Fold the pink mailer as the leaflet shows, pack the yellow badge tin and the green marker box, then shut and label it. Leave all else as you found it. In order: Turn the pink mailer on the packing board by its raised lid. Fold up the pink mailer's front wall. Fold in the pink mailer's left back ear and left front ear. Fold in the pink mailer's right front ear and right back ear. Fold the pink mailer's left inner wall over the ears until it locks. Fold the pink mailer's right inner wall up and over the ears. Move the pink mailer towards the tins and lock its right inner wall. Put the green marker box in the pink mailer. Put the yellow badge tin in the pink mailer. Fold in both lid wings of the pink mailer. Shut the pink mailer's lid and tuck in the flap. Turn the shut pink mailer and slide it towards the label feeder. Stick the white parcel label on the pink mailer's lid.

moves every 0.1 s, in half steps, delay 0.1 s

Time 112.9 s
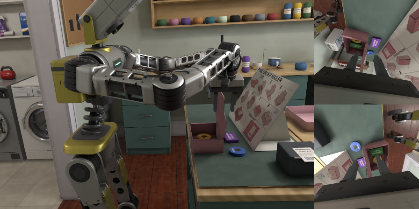C518 R556583478499599516400498506051e504548421 L560590540496582443600501495043e502561608

hold
R500502500500500500496
R500502500
hold
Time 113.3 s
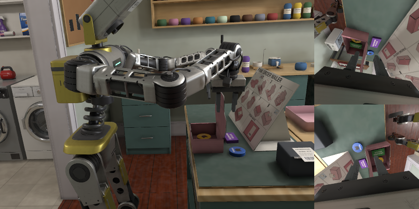C518 R557584477500599514400499506044e505547423 L560590540496582443600501495043e502561608

R500502500 L500504498
R498518504500502498500 L498520486500498500500
R499534506500502498496e495512494 L497540472500498498497
R497542506500502498500 L496548466500496498500
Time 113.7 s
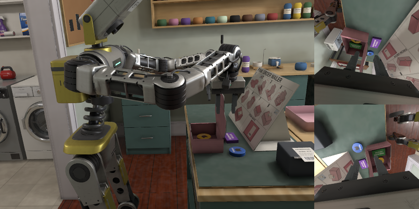C518 R557586478501599514400500507040e505548423 L560593538497582442600501495042e502562608

R497542506500504498500 L498546468500496498500
R498534504 L497536476
R500524502 L498522484
R500512502 L499510492
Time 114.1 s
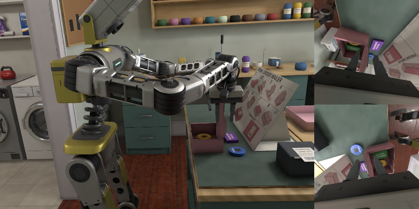C518 R556594479502599514400501508040e504552422 L559602532499582442600500497040e502566605

hold
L500500500
R500500500500500500460 L500500500500500500460
hold
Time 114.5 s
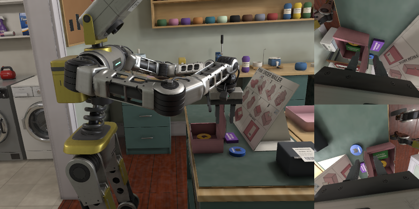C518 R556595479502599514400501508039e504552422 L559602531499582442600500497040e502567605

hold
hold
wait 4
R494500501500518500500 L498500500500482500500
R490500501500538500500 L494500499500462500500e477494531
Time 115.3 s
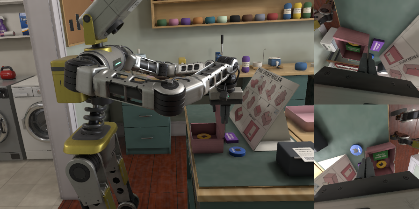C518 R556595479502599514400501508002e504552422 L559603531499582442600500497002e502567605

R485500506500554500500 L488500499500444500500
R483500508502568500500 L486500498500432500500
R481500510502576498500 L485500494500426500500
R483502512502578498500e498504496 L485502492500424498500
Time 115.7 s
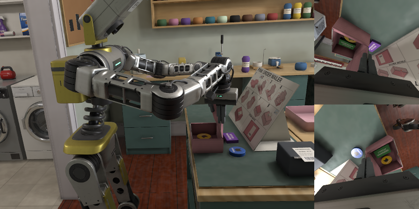C518 R553595480507599512411501546002e503555420 L557602531522581446593499536002e496566612

R486502516502578498500 L485504490500422498500
R486502518502578498500 L487504487498422498500
R486502518503578494500 L490504485496424496500
R486504518505574487500 L490504485495428490500
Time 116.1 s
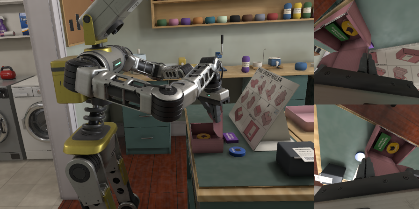C518 R550596483516599506452502588002e503556420 L554603529550580467558498582002e495570611

R486508518506564481500 L489506487494436485500
R484510516505552475500 L489510489492448479500
R479516510504536465500 L487514493493464469500
R477520507503520457500 L486516498494478460500
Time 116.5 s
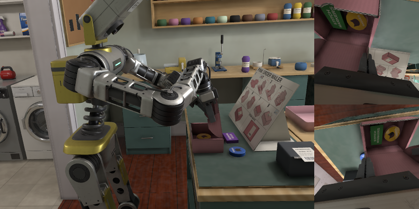C518 R546597487530595498500502600002e502560423 L552603526570570491513499599002e497581599

R474526505501510452500 L484520500495490454500
R476530503498504448500e480528484 L486522502497496450500
R478530502498500450500 L488522501499500452500
R482528500497498458500 L490518501500500460500
